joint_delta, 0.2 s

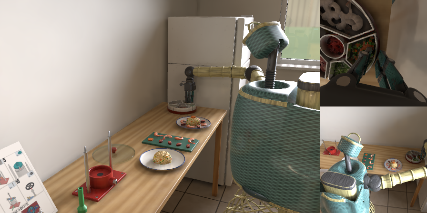R joints 112 65 62 75 -79 -85 -167, 785 -664 55, 0 0 -100, -11 -99 0, 21. Torso joints 454. Base. Camera -231 1349 717, 52 -80 -30, -84 -54 0

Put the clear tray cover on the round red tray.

R501500500500500498499500 B500500500
